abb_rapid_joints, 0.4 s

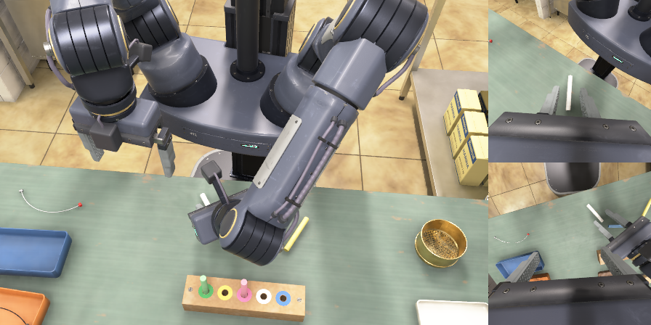R joints -35 26 -6 85 -15 80 33, 441 -60 203, 0 0 -100, 0 100 0, 110. L joints -7 45 1 89 15 77 48, 404 47 52, -53 -47 -71, -66 75 0, 36. Torso joints 467. Camera 783 215 728, -58 -16 -80, -26 97 -1
T_ROB_R: MoveAbsJ [-34.7,26.0,-6.3,84.8,-15.0,79.7,32.9], vmax, fine, tool0;
T_ROB_R: g_MoveTo 110.0;
T_ROB_L: MoveAbsJ [-7.0,45.0,1.0,88.9,15.2,77.5,47.9], vmax, fine, tool0;
T_ROB_L: g_MoveTo 35.7;
Set_torso [467.3];

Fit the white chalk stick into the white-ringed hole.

T_ROB_R: MoveAbsJ [-34.7,26.0,-6.3,84.9,-15.0,79.6,32.9], vmax, fine, tool0;
T_ROB_L: MoveAbsJ [-6.9,44.9,0.9,89.3,15.1,77.2,47.7], vmax, fine, tool0;
